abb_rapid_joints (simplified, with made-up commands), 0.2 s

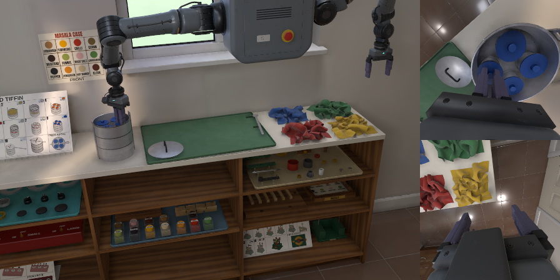R joints 14 124 -70 115 -32 12 96, 166 -627 1125, 0 0 -100, 0 -100 0, 94. L joints 77 98 -114 99 -54 -3 43, 248 604 1016, 0 0 -100, 73 69 0, 14. Torso joints 637. Base. Camera -1623 566 1822, 87 -17 -45, -22 -98 -4
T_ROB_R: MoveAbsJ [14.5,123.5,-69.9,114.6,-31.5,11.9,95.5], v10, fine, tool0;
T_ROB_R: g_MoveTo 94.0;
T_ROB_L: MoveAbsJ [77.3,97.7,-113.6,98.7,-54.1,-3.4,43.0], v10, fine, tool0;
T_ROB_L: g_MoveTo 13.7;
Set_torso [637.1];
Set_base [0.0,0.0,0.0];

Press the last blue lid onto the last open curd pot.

T_ROB_L: MoveAbsJ [76.6,97.1,-114.3,98.3,-52.7,-3.4,43.2], v30, fine, tool0;
T_ROB_L: g_MoveTo 0.0;
Set_base [-0.1,0.2,0.0];
